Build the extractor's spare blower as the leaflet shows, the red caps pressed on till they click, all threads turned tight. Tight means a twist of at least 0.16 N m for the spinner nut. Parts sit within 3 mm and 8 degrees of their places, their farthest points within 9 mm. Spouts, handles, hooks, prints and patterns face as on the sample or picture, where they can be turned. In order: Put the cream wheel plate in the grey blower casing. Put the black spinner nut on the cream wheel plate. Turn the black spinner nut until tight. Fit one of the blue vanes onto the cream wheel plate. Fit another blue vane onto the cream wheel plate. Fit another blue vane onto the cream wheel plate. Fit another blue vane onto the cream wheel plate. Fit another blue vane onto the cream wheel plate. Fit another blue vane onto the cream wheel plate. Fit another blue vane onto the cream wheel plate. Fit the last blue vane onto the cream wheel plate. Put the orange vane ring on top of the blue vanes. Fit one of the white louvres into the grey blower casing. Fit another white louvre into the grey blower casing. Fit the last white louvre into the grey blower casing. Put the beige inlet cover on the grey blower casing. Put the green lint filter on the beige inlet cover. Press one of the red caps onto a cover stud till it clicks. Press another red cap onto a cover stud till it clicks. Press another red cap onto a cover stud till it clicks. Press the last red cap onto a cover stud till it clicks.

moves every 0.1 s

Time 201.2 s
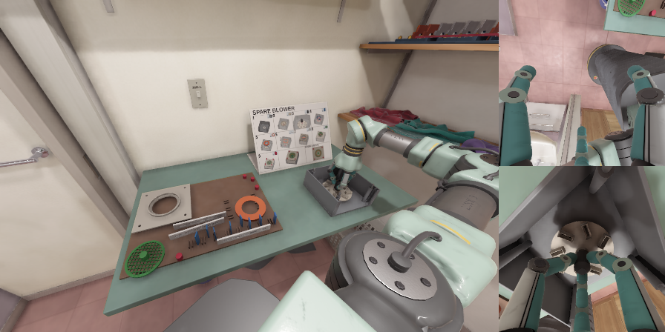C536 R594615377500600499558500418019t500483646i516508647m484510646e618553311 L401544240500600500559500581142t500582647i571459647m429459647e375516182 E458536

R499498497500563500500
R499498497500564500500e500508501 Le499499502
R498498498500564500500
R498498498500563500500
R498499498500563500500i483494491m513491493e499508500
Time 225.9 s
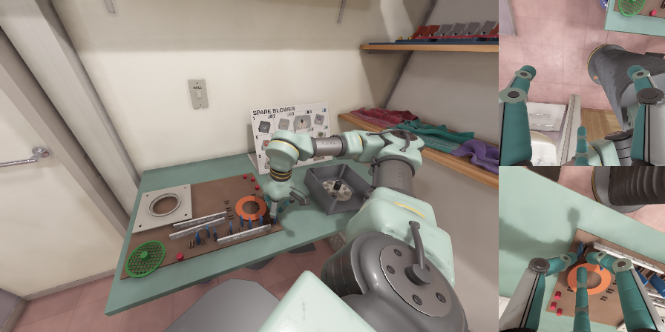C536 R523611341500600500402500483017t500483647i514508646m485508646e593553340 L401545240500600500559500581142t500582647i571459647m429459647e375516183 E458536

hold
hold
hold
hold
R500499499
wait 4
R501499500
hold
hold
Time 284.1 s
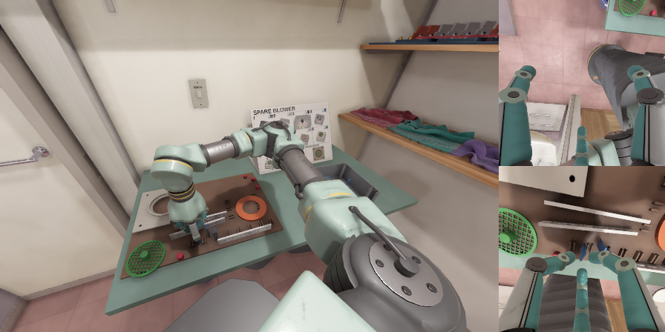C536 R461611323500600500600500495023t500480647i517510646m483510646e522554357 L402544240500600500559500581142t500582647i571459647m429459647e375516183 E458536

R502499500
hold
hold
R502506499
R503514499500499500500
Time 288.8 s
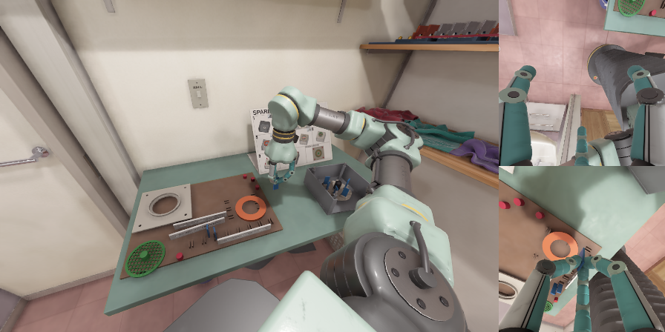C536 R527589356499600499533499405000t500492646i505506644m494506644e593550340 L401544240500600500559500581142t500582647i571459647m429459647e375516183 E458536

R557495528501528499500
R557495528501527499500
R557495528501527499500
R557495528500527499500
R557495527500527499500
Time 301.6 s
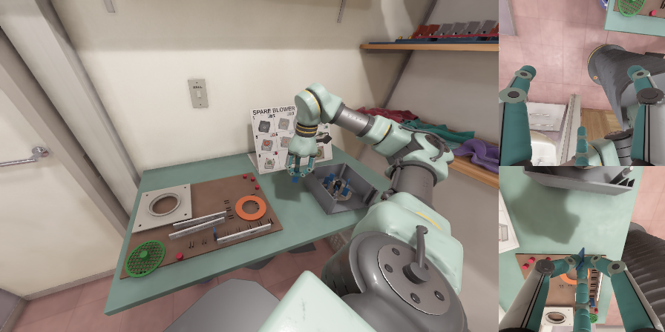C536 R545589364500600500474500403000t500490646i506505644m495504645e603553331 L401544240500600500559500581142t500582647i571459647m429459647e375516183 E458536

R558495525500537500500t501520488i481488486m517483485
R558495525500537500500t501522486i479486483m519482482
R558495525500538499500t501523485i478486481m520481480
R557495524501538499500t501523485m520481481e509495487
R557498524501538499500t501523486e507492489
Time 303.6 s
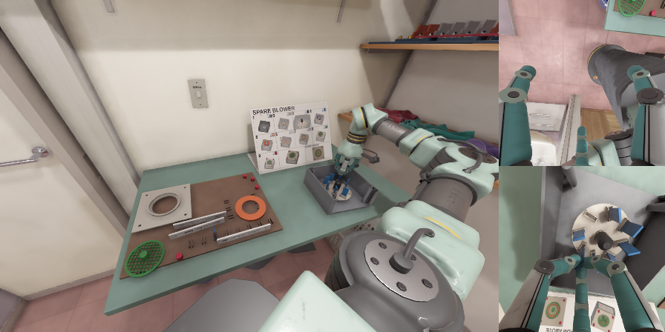C536 R600608388500600500400500506000t500490646i505505644m494503646e613554318 L401544240500600500559500581142t500582647i571459647m429459647e374516183 E458536

Rt502518490i487489489m512485489
Rt502518489
Rt502518489
Rt502518489
Rt502518490m511486490
R499498498t502518490i487488489
Rt502518490
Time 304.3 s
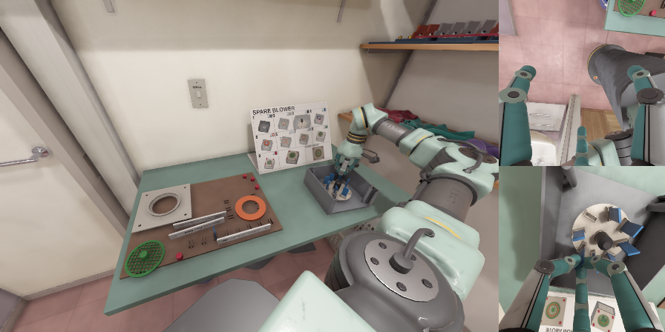C536 R600608388500600500400500506000t500490646i504505644m493503646e613554318 L401544240500600500559500581142t500582647i571459647m429459647e374516183 E458536

R499498498t502518489
Rt502518489
Rt502518489
Rt502518489
Rt502518490
R500499498500496499500t502518490i487487489
R499501497501490497500t502518489
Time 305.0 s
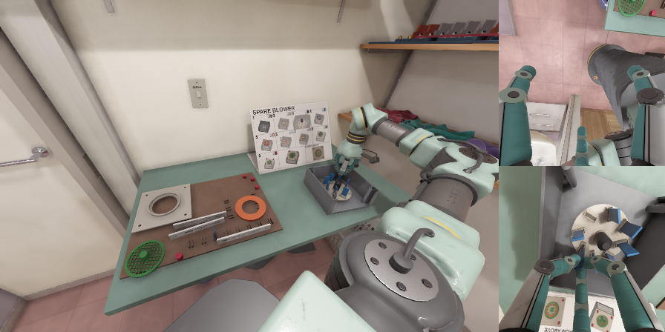C536 R599608387501600500400501504000t500490646i505505644m493503646e613554318 L401544240500600500559500581142t500582647i571459647m429459647e374516183 E458536

R499503497501486497500t502518489m510487491
R499506497501489497500t502519489i487487488
R499508498t502519489
R500509499500497499500t502519489
R500510499500499500500t501519489
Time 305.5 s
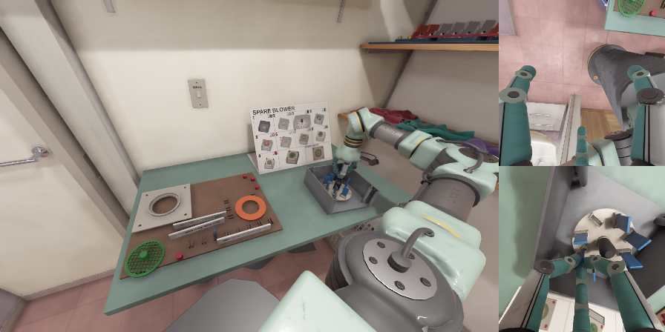C536 R599612387504600501400504491000t500490646i504505644m493503646e614554318 L401544240500600500559500581142t500582647i571459647m429459647e375516183 E458536

R500511499t501519489
R500509498t501521487i485485486m513486489
R500507499t501522486i482484483m515485487
Rt501523485i480482481m518484485
Rt501523485
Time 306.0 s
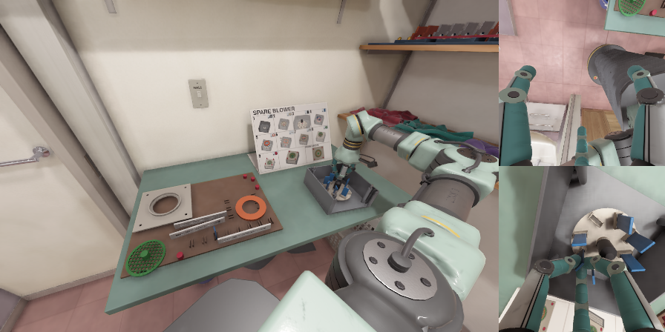C536 R599613388504600502400504491000t500490645i504505643m494503645e614554319 L401544240500600500559500581142t500582647i571459647m429459647e375516184 E458536

R501506499t501523486
Rt500522487i480486483m526486479
R501504499t500511494i489493492m514492490
R501500499t500499500i500499500m500499500
R501499499t500498500i501500500m498500500
R501499499t500497500i502501500m497501500
R501491499t500497500i503501500m497501500
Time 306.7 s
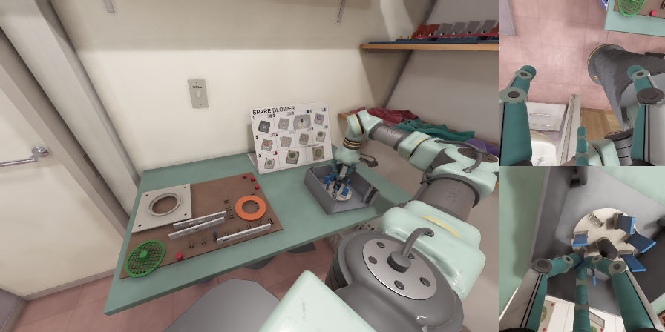C536 R599613387504600501400504491005t500487646i506506644m491504646e614554318 L401544240500600499559500581142t500582647i571459647m429459647e374516183 E458536

R500475499m498501500
R494460496e499497501
R484453490500499500500m498501500e498496502
R469459484500498500500t500499500i504501501m496503500
R455474477500497500500i505501502
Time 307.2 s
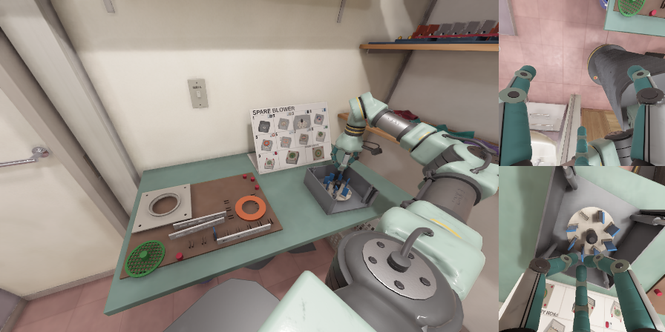C536 R592598384504600501401504490011t500485646i509507644m488506646e614553318 L401544240500600500559500581142t500582647i571459647m429459647e374516183 E458536

R445489472500496501500t500499501i505502503m497503501
R441498470499496501500t500499501i504501502
R441501469499497501500
R440502469499497501500
R440503469499497501500
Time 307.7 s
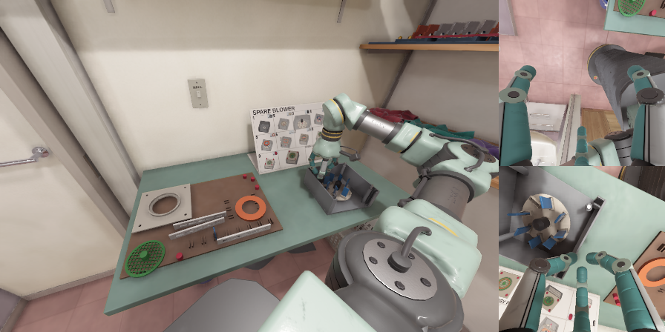C536 R569597372503600501401503485017t500483647i514508647m486508647e612553320 L401544240500600499559500581142t500582647i571459647m429459647e375516183 E458536

R440503470500496501500
R441502470500496501500
R441502470500496501500
R440502469499496502500
R440502469
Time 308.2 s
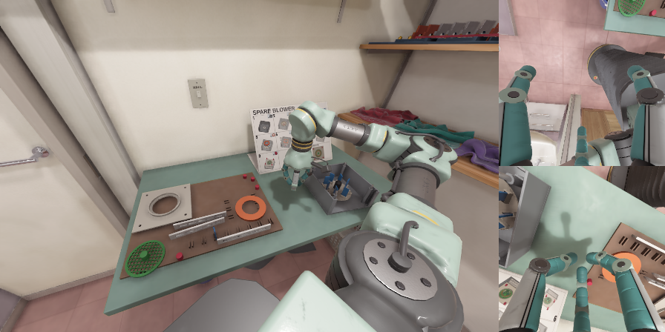C536 R542599360503600501402503479017t500483647i514508647m486508647e603554331 L401544240500600499559500581142t500582647i571459647m429459647e375516183 E458536

R440502469499497501500e460500535 Le500500500
R441502469499496501500
R441502470500496501500
R441502470499496501500
R441503469499497501500
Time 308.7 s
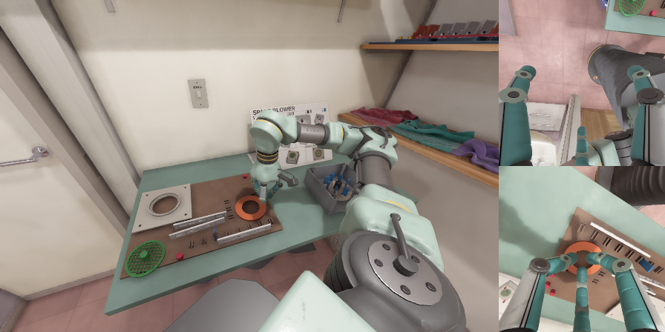C536 R512600345502600501404502473017t500483647i514508647m486508647e583554347 L401544240500600500559500581142t500582647i571459647m429459647e375516183 E458536

R441503469499497501500
R441503469500497501500
R441503470500496501500
R441505470500496501500
R442510471499496501500
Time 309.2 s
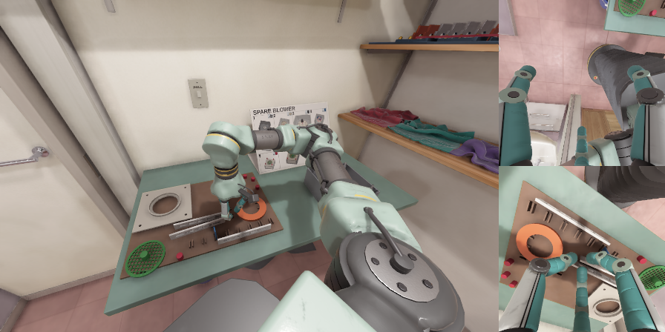C536 R485603332501600500405501468017t500483647i514508647m486508647e551557357 L402544240500600500559500581142t500582647i571459647m429459647e375516183 E458536

R452516475499497501500
R467521482
R483519490500499501500
R494512495
hold
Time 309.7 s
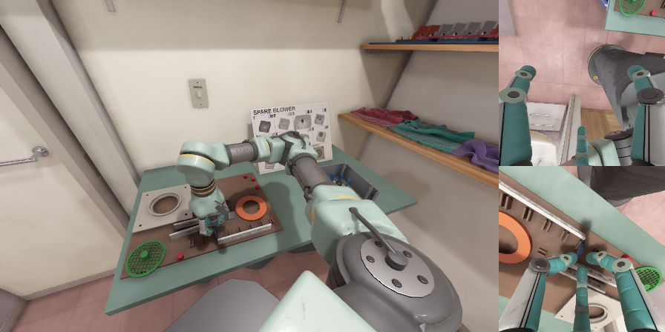C536 R473610326501600500406501465017t500483647i514508647m486508647e534563358 L402544240500600500559500581142t500582647i571459647m429459647e375516183 E458536

hold
hold
hold
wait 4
R502499500
R502499501
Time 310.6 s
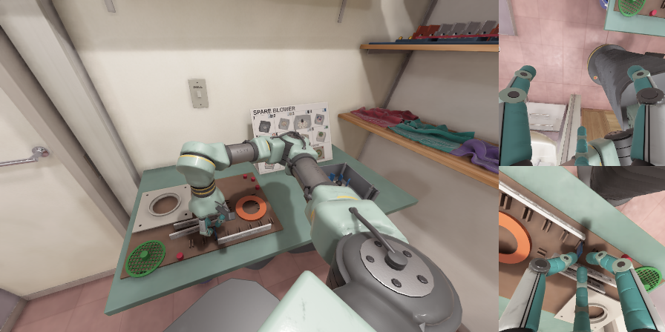C536 R473610326500600500406500465017t500483647i514508647m486508647e534563358 L402544240500600500559500581142t500582647i571459647m429459647e375516183 E458536

hold
hold
hold
R502507499
R503514499
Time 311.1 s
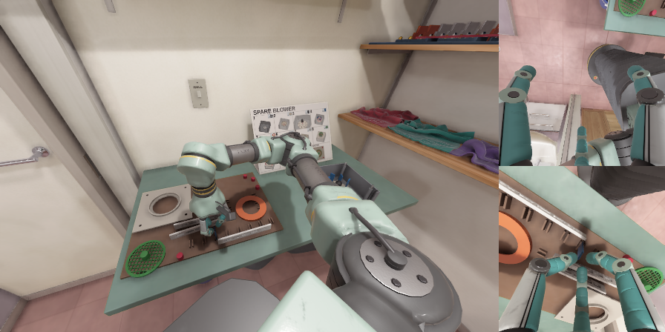C536 R473612327500600500406500465017t500483647i514508647m486508647e535563358 L402544240500600500559500581142t500582647i571459647m429459647e375516183 E458536

R503518499
R502514500
R501509500
hold
hold
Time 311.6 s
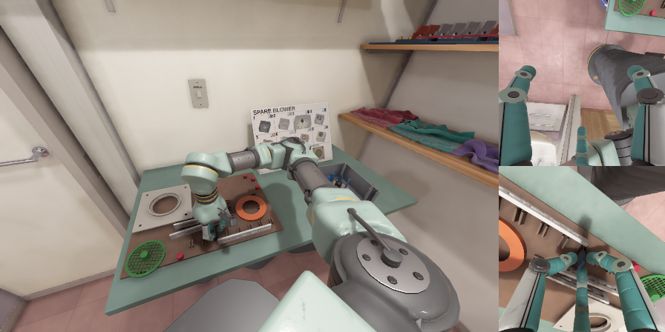C536 R474617327500600500406500465017t500483647i514508647m486508647e536567358 L402544240500600500559500581142t500582647i571459647m429459647e375516183 E458536

hold
Rt500505500i496498500m504498500
Rt500506500
Rt500506500i496498500m504497500
Rt500506500i495497500m505497500
Rt500501500m505497500
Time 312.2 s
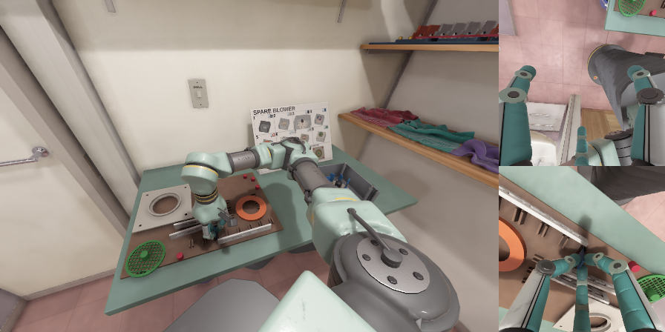C536 R474617327500600500406500465007t500489648i510506647m490506647e536567358 L402544240500600500559500581142t500582647i571459647m429459647e375516183 E458536

Rt500505497i494496496m506496496
Rt500514491i485490488m516490488
Rt500523485i477485480m523485480
Rt500523485i476485480m524485480
Ri477485481
Rm522485481
hold
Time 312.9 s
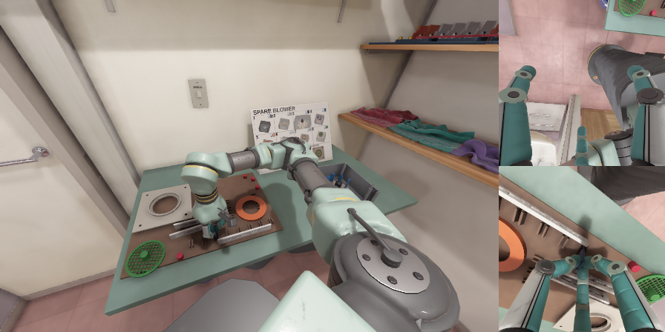C536 R474617327501600500406500465000t500491646i505505644m495505644e536567358 L402544240500600500559500581142t500582647i571459647m429459647e375516183 E458536

hold
R501485500
R504472501500501501500
R518463506500508501500
R535464511500516500500
R549471517500522500500
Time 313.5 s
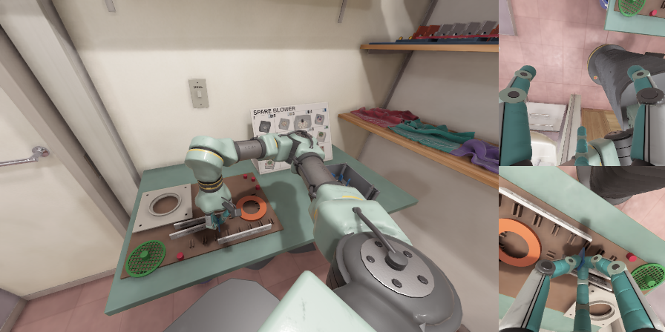C536 R479607329500600500404500473000t500491646i505505644m495505644e542561358 L402544240500600500559500581142t500582647i571459647m429459647e376516183 E458536

R556480519500524500500
R559486521500525500500
R560489521500525499500
R560490521500525499500
R560491520500524499500
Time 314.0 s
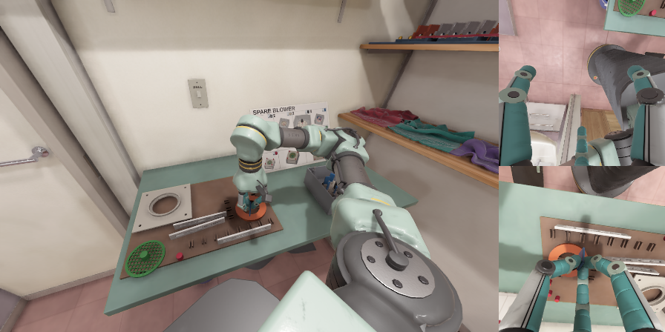C536 R505600338500600500401500512000t500491646i505505644m495505644e571558352 L402544240500600500559500581142t500582647i571459647m429459647e375516183 E458536

R560490520500524500500
R559490520500525500500
R559490520500525500500
R559490520500525499500
R559490521501524499500
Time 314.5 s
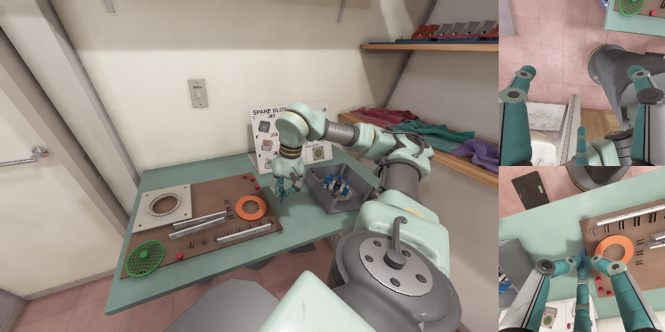C536 R531596347499600499412500548000t500491646i505505644m495505644e599554335 L401544240500600500559500581142t500582647i571459647m429459647e375516183 E458536

R559490521501524499500
R559490520500524499500e534495463
R560490520500525499500e529498465
R559490520500525500500
R559490520501525500500
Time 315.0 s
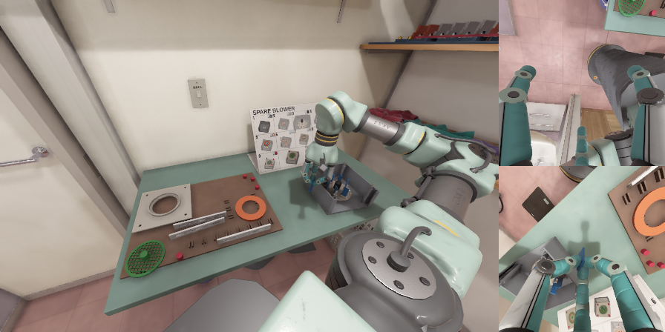C536 R558592357499600499437500578000t500491646i505505644m495505644e614552318 L401544240500600500559500581142t500582647i571459647m429459647e375516183 E458536

R559490520500524499500
R559490520500524499500
R559492520500525499500
R559496519501525499500
R558505519501525499500e505502491
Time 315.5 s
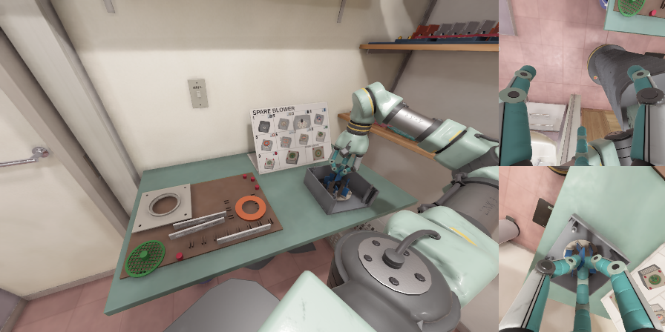C536 R585589366499600499471501596000t500491646i505505644m495505644e619548308 L401544240500600500559500581142t500582647i571459647m429459647e375516183 E458536

R554515518501524499500
R544530515501523499500
R532541510501521499500
R517542505500514500500
R507534501500507500500
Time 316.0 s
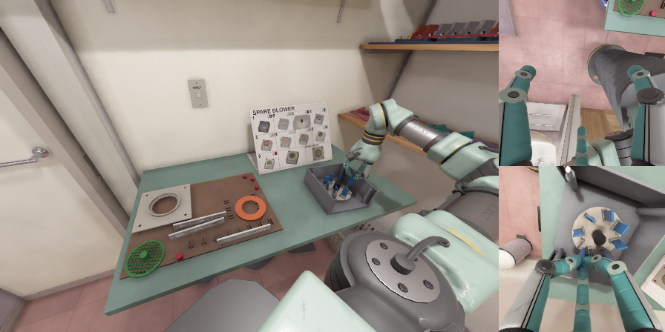C536 R603603372500600499505501600000t500491646i505505644m495505644e621554305 L401544240500600500559500581142t500582647i571459647m429459647e374516183 E458536

R501520499
hold
hold
hold
hold
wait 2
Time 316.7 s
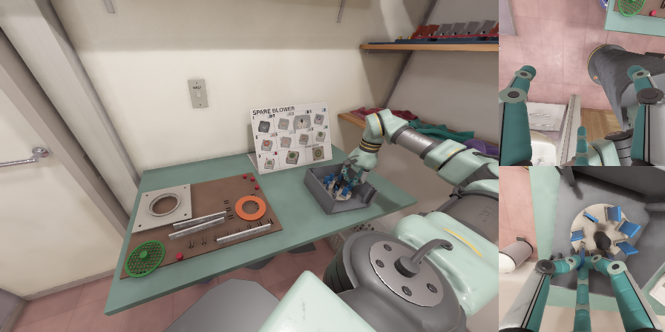C536 R604608373500600499506501600000t500491646i505505644m495505644e621556305 L401544240500600500559500581142t500582647i571459647m429459647e374516183 E458536

hold
hold
R499498498
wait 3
R500502497499499500500
R500507497498498501500
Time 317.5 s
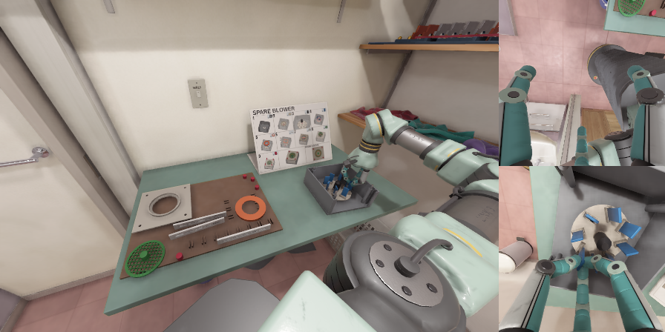C536 R603609372500600499506501600000t500491646i505505644m495505644e621556305 L401544240500600500559500581142t500582647i571459647m429459647e374516183 E458536

R500510497
R500511498
R500512498
R500512498
R500509498
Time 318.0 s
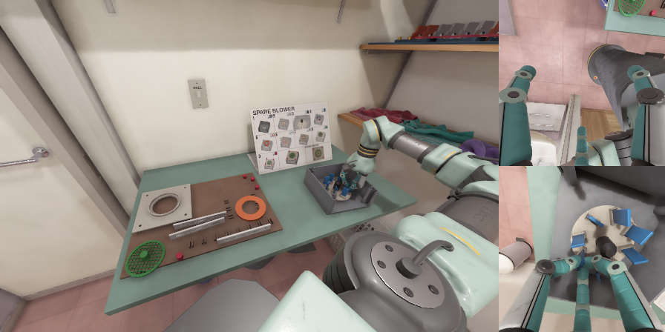C536 R603614372499600498505502600000t500492645i505505644m495505644e621557305 L401545240500600500559500581142t500582647i571459647m429459647e375516183 E458536

Rt500521487
Rm522485481
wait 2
R500502499t500511494i488492492m512492492
R500499499t500499500i499500500m501500500
R500498499t500498500i501501500m499501500
R500498499t500498500i502501500m498501500
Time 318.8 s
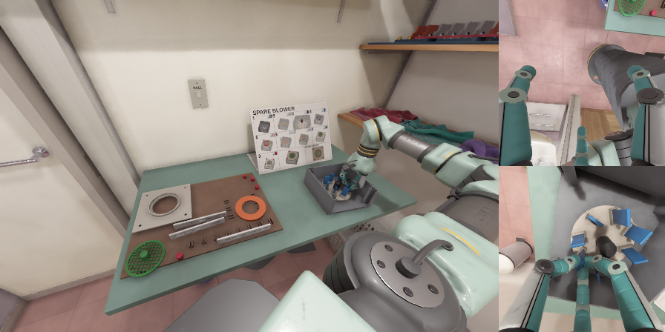C536 R603613372499600498505502600003t500489646i506506645m493506645e621557305 L401544240500600500559500581142t500582647i571459647m429459647e374516183 E458536

R500493498t500497499i503501499m497501499
R500485498e500499501
R500475498t500498500i502501500m498501500
R500469498
R500465499t500498501i502501501m498501501
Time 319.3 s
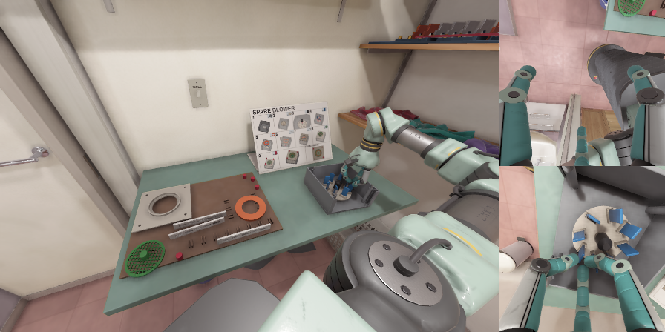C536 R603606372499600498505502600009t500486646i509508644m491508644e621555305 L401544240500600500559500581142t500582647i571459647m429459647e375516183 E458536

R500466499t500498501i504501502m497501502
R500476499t500498501m496501502
Ri504500501m496500501
R500496498
Rt500499500
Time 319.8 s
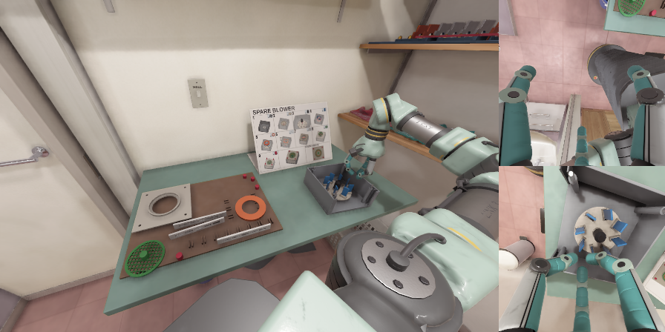C536 R603597372499600498505502600016t500484647i514508646m486508646e620551306 L401544240500600500559500581142t500582647i571459647m429459647e375516183 E458536

hold
Rt500499500i501500501
Rt500490504i509505504m492505504
Rt500469507i527515507m473515507
Rt500448503i544526503m455526503
Rt500448497i547528497m452528497
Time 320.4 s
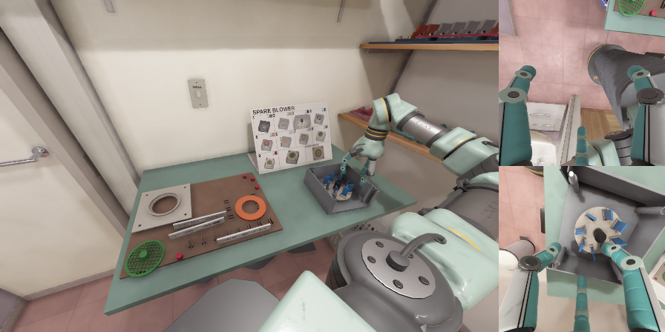C536 R603597372499600498505502600090t500445653i545526653m455526653e620551306 L401544240500600500559500581142t500582647i571459647m429459647e375516183 E458536

Rt500463494i534520494m465520494
Rt500481494
Rt500492497
hold
Rt500501500
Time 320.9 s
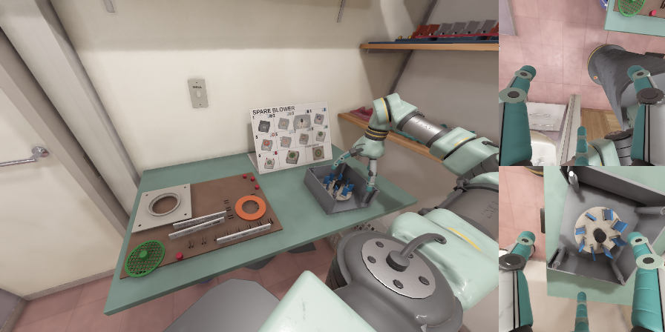C536 R603597372499600498505502600142t500417646i570541647m429541647e620551306 L401544240500600500559500581142t500582647i571459647m429459647e375516183 E458536

R499497499500499500500t500507500i497498499m503498499
R495490498500492500500t500514500i490494499m510494499
R489483498500483500500t500512500
R482483496501471501500t500510500i491494500m509495500
R476489496501463501500t500506500i490494500m510494500e497497506
